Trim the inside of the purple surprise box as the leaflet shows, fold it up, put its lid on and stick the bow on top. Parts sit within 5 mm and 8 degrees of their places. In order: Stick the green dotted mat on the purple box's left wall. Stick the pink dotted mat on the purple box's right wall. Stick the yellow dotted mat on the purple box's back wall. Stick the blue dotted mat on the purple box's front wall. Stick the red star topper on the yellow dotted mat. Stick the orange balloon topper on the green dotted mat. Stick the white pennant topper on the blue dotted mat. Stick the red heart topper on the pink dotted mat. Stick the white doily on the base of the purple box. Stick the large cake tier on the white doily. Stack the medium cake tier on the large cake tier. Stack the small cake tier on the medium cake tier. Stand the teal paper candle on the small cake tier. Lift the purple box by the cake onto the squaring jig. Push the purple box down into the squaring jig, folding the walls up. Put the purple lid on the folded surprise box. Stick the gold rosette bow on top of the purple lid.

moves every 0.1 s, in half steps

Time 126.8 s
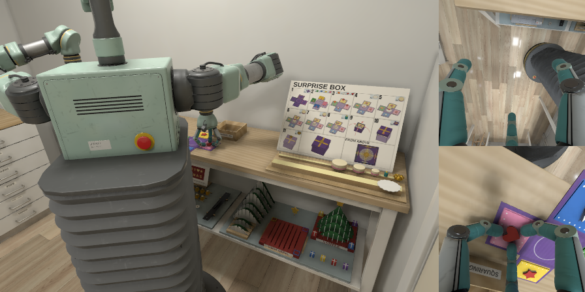C526 R483628519502600499419502559033t500475632i521512632m479512632e543542498 L359570513500600500600500510142t500582647i571459647m429459647e307527467

R502494498
R502490498
R500488498
R500488498
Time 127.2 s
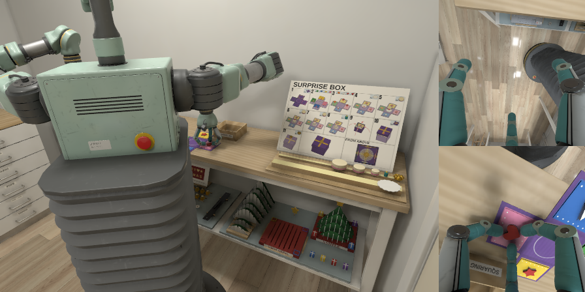C526 R483627519502600499419502559033t500475632i521512632m479512632e544542498 L359570513500600500600500510142t500582647i571459647m429459647e307527467

R500490498
hold
hold
Rt500505500i497498500m503498500
Rt500506500i491495500m509495500
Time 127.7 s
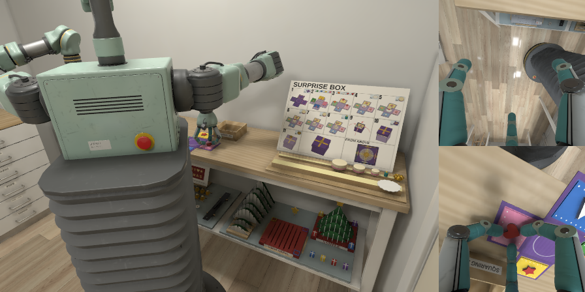C526 R483626519502600499419502559031t500476632i521512632m479512632e544541498 L359570513500600500600500510142t500582647i571459647m429459647e307527467

Ri496498500m504498500
Rt500503500i496498500m504498500
Rt500503500i497498500m503498500
Rt500503500
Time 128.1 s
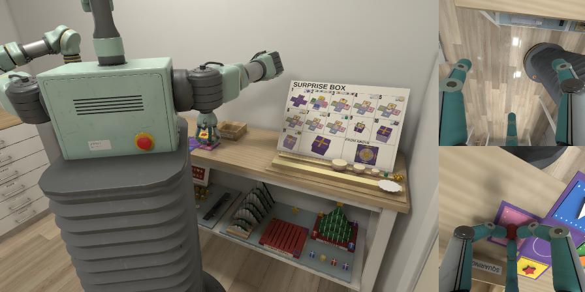C526 R483626519502600499419502559018t500482632i515508633m485508633e544541498 L359570513500600500600500510142t500582647i571459647m429459647e307527467

Rt500499500i499500500m501500500
Rt500502499i496498498m504498498
Rt500502500i499500500m501500500
R500502498t500501500i498499499m502499499
R500506498t500502499i497498498m503498498
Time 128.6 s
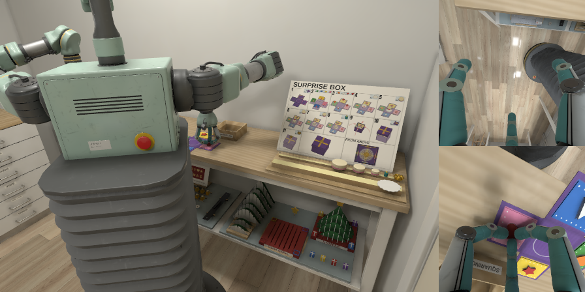C526 R483627519502600499419502559012t500485632i512507632m488507632e544541498 L359570513500600500600500510142t500582647i571459647m429459647e307527467

R500508498t500501501i501500501m499500501
R502506498m498501501
R502504498t500500501
Ri502502502
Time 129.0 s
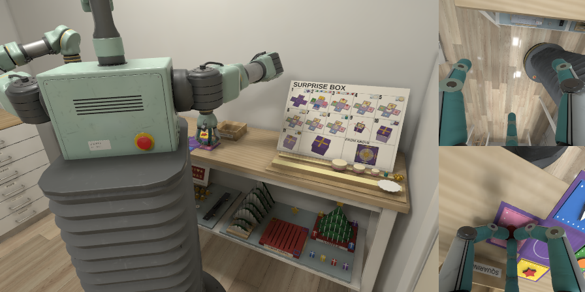C526 R483628519502600499419502559010t500486632i511506631m489507632e544542498 L359570512500600500600500510142t500582647i571459647m429459647e307527467

hold
Rt500499501i503502502m498501502
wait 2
R500496498i503502502
R502486498m498502502
R502468498t500499501i503502502m498502502
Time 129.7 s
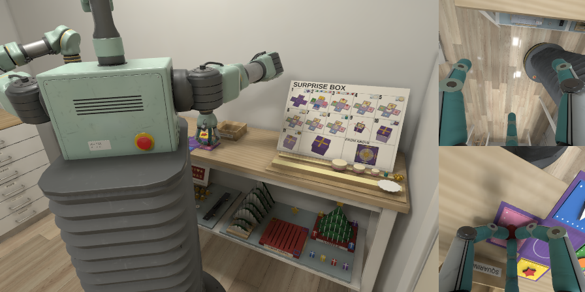C526 R483627519502600499419502559014t500485633i513508633m487507633e544541498 L359571513500600500600500510142t500582647i571459647m429459647e307527467

R502450498i500500501m499500500
R500438498i499499500m501499500
R500438498i498499499m501499499
R500452498
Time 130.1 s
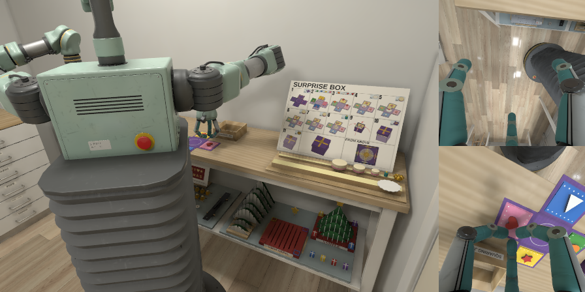C526 R483617519502600499419502559014t500485633i513508633m487507633e545535497 L359570512500600500600500510142t500582647i571459647m429459647e307527467

R500468498t500501499
R500484498
hold
hold
